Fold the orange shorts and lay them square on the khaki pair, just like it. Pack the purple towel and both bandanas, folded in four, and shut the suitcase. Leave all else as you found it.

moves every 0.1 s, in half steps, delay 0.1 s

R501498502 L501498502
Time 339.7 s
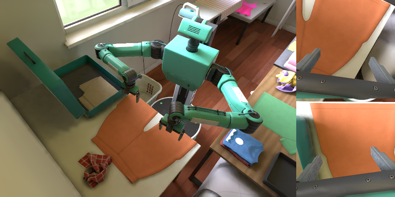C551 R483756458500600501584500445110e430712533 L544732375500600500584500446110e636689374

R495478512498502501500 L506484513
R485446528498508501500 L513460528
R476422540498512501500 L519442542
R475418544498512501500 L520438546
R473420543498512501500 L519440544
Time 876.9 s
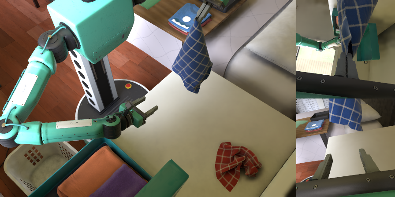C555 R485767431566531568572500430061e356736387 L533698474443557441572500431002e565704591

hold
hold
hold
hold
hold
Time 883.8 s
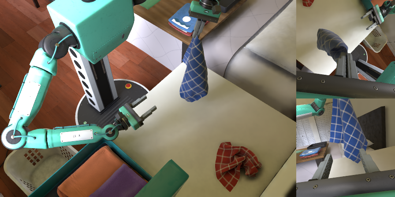C555 R484774438580488559559500419061e349764396 L533717474470590470405473514002e568710571

L500500503497506497500
hold
hold
L498498501
hold
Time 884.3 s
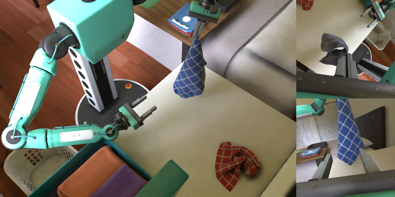C555 R484774438580488559559500419061e349764396 L533717474471591470405476519002e568710571

hold
hold
hold
hold
hold
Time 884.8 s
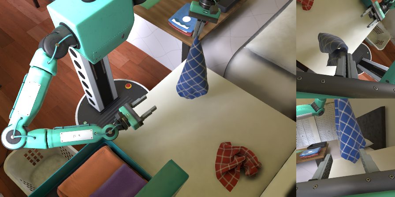C555 R484774438580488559559500419061e349764396 L533717474471591470405476519002e568710570

hold
hold
hold
hold
hold
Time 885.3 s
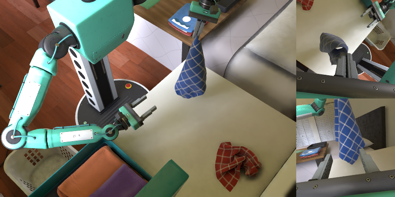C555 R484774438580488559559500419061e349764396 L533717474471591470405476519002e568710570

hold
hold
hold
hold
hold
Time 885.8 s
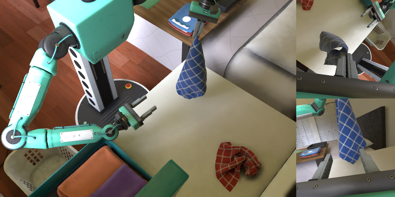C555 R484774438580488559559500419061e349764396 L533717474471591470405476519002e568710570

hold
hold
hold
hold
hold
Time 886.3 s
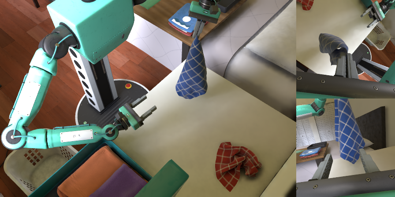C555 R484774438580488559559500419061e349764396 L533717474471591470405476519002e568710570

hold
hold
hold
hold
hold
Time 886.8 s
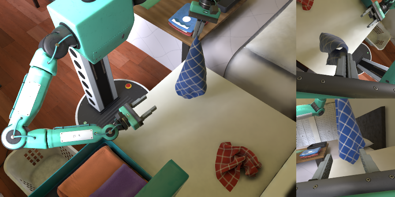C555 R484774438580488559559500419061e349764396 L533717474471591470405476519002e568710570

hold
hold
hold
hold
hold
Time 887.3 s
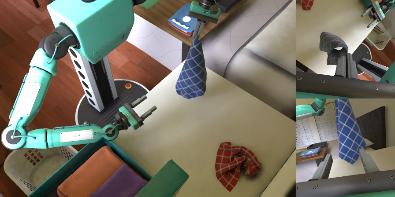C555 R484774438580488559559500419061e349764396 L533717474471591470405476519002e568710570

hold
hold
hold
hold
hold
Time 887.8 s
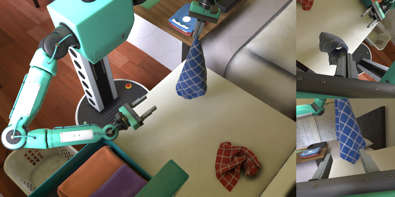C555 R484774438580488559559500419061e349764396 L533717474471591470405476519002e568710570

hold
hold
hold
hold
hold
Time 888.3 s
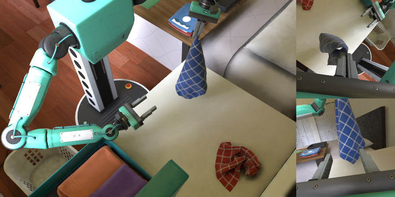C555 R484774438580488559559500419061e349764396 L533717474471591470405476519002e568710570

hold
hold
hold
hold
hold
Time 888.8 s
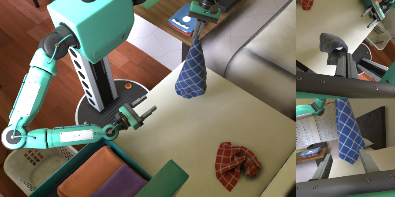C555 R484774438580488559559500419061e349764396 L533717474471591470405476519002e568710570

hold
hold
hold
hold
hold
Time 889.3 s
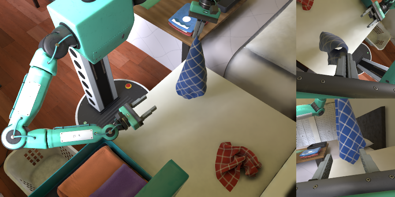C555 R484774438580488559559500419061e349764396 L533717474471591470405476519002e568710570

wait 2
R492494494493502514500 L468498509501496502500
R484490487485504526497 L438500513503490503500
R479488484480504530500 L425500516503488503500
R477488482480504530500 L423500515504488505500e496484493
R480488480480504530500 L426500515504488505500
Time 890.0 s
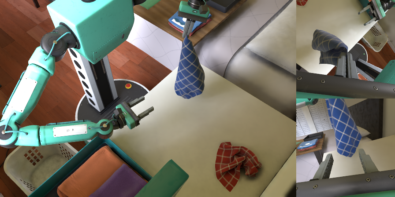C555 R481773435582507557557501418058e346753393 L521717476471591469404474512002e568709570

R480488480479506531500 L425500516504488505500
R479490481480504530500 L425500516504488505500
R479488481480504530497e496420495 L426500515504488505500e498492486
R479488481480504530500 L426500515504486505500e493476482
R478484480479506531500 L431504514504486505500e493474482
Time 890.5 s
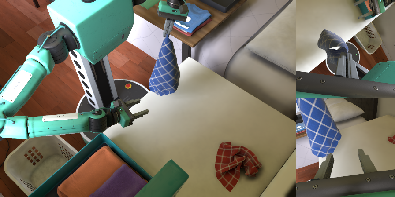C555 R476771429578538550553501415055e343732391 L502718479471591469405469500002e566704566

R480488483482506528500e501452502 L460514508504488505500
R487498488487508524500e507470499 L493534498504490505500
R491500489487508522500 L512542490504488505500
R492496491488508520500 L514542491504488505500
R489498493490508522500 L510542494503488503500
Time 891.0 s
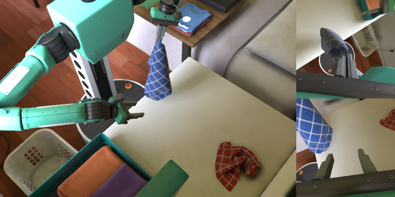C555 R472769425570559539548500412055e343719392 L496724478471591470406466489002e566703564

R488498495490508522500 L512542490503488503500
R488500495489512525500 L522550476505488503500e505524493
R489504496491518526497 L533558465508488504500e503524485
R487506497491520526500 L538564458511488504500e502524477
R486506499491522526500 L536564456511490504500e501530470
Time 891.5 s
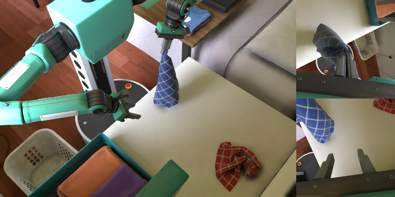C555 R469770422558578524536502407052e347712391 L502739472471591472410464477002e567709563

R486504499492522528500 L536564456510488502500
R487502497491522526500 L538564458510488502500
R486504496491522526500 L538562458510488502500
R486504499492522525497 L538562458511488501500
R488504505497522521500 L535560458510490499500e496522467
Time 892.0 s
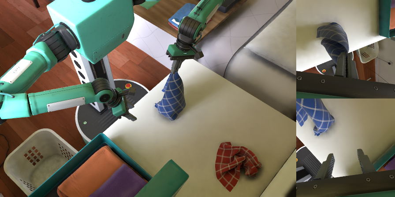C555 R466771421541591507517500401052e355702391 L512756460470593478414464464002e568718556

R493504511500522516500 L536556459510490499500e493518464
R495504512500522513500 L536554459510490499500e492520462
R496502514502522512500e535474502 L536554459510490499500e491522461
R497502513502522512500 L536556459509490498500
R497502513502522512500 L536554459509490498500
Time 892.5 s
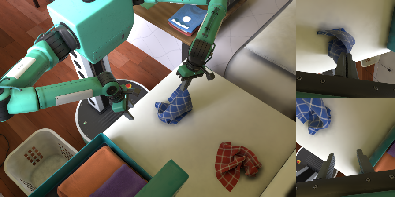C555 R464773423529596500496501400049e364696391 L522771448472595485418468453002e566723546

R495504512499522511500 L536554459510490499500
R495504512499522511500 L535554458510490499500
R495504512502522512500 L536554459509490498500
R496502514502524512500 L536556459509488498500e479522453
R501504523501524510500 L533550462509488498500e477516451
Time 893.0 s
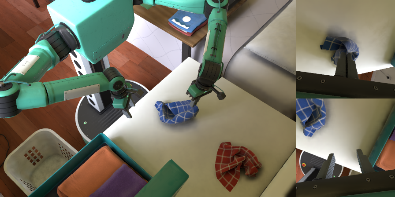C555 R463774426519598496476501403049e372691391 L532786437473596492422474443002e562730535

R506506532501524507500e550482507 L529548463509488498500e473518449
R510508536502524506500e552484506 L527546464509488498500e472522448
R511504535504526505500e553480507 L526542462509488498500
R510506536502526506500e553486507 L527546464509488498500
R508506535502524506500e550490507 L526542465509488498500
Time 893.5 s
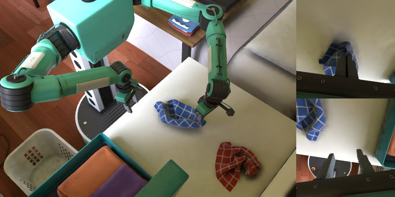C555 R466776434511599494454500411049e384685393 L540799427475597498429480433002e555735522

R507504523503514503500 L516526479
R502500509 L505508493502498499500
R497498503500500500500
hold
R500498503
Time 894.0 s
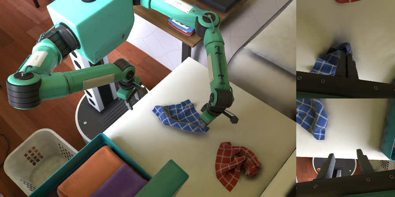C555 R466777437509599495447500415049e391684394 L543804423476597500431483430002e550738515

hold
R501498502 L500498503
R501498502 L500498503
hold
hold
R506500508500486500500 L500498503
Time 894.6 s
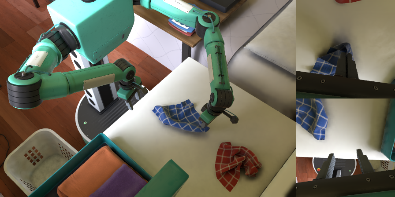C555 R467777437509599495447500415049e391684394 L543804423475597500431482430002e550738515

R513502512500470503500
R516502513500464503500
R517502514500464503500
R516502513498464501500e525504502
R516502513498464501500
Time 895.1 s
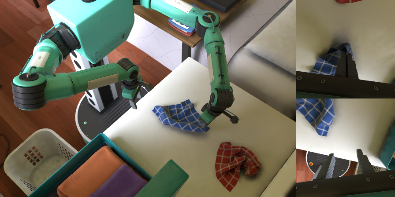C555 R470777439508600497468499405049e395685393 L543804423475597500431482430002e550738515

R516502513500464503500
R516504516500464503500
R517504514500464503500
R516502513498464501500
R516502513498462501500
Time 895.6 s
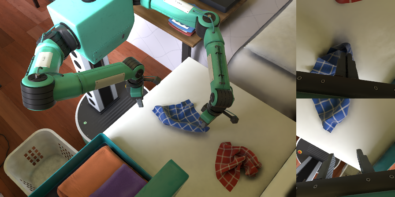C555 R474779442506600498501498400049e401687394 L543804423475597500431482430002e550738515

R514502514500464503500e527506504
R514504514500464503500
R516504513500464503500
R516504513498464501500
R516502513498464501500
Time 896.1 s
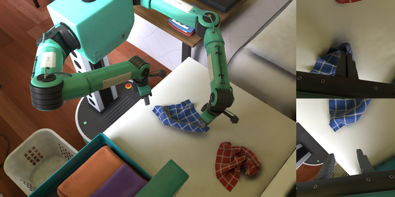C555 R479780445504600500534499406049e407689394 L543804423475597500431482430002e550738515

R516502513500464503500
R515502511500464503500
R516502513500464503500e526506507
R516502513498464501500
R514504514498464501500
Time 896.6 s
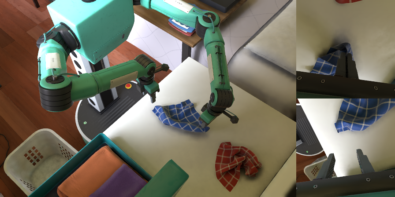C555 R483781448502600501562499422049e414691395 L543804423475597500431482430002e550738515

R514504514498464501500
R516504513497464500500
R520506515497462497500
R520508517496462495500
R520508517496464495500
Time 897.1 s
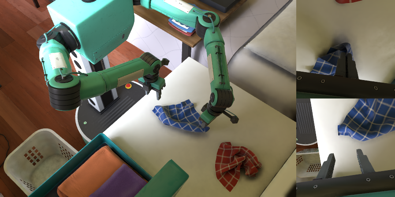C555 R488782451502600499585498447049e420693397 L543804423475597500431482430002e550738515

R520506517496464495500
R521506516498464494500e522506508
R520506517498464494500
R520506517495464494500
R520508517495464494500
